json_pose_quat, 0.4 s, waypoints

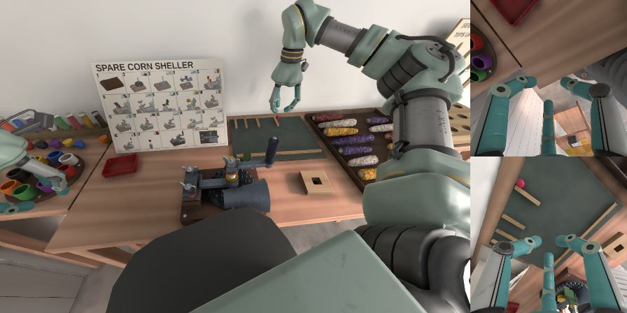R 516 -375 134, -1 -1 -100, -98 20 1, 28, tips 0 -22 146, 19 11 146, -19 11 147. L 395 266 149, 1 0 -100, -27 -96 -1, 45, tips 0 30 146, 27 -15 147, -26 -16 146. Base. Head -22 47. Camera 99 -30 429, 63 -25 -73, -37 -93 0
{"right": {"position": [0.516, -0.375, 0.134], "rotation": [0.005, 0.631, -0.776, 0.000], "gripper": 0.028, "thumb": [0.000, -0.022, 0.146], "index": [0.019, 0.011, 0.146], "middle": [-0.019, 0.011, 0.147]}, "left": {"position": [0.395, 0.266, 0.149], "rotation": [0.003, -0.991, 0.136, -0.004], "gripper": 0.045, "thumb": [0.000, 0.030, 0.146], "index": [0.027, -0.015, 0.147], "middle": [-0.026, -0.016, 0.146]}, "base": [0.000, 0.000, 0.000], "head": [-0.384, 0.821]}

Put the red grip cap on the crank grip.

{"right": {"position": [0.609, -0.449, 0.068], "rotation": [-0.002, 0.567, -0.824, 0.001], "index": [0.019, 0.011, 0.147]}, "left": {"position": [0.395, 0.266, 0.148], "thumb": [0.000, 0.031, 0.146]}}
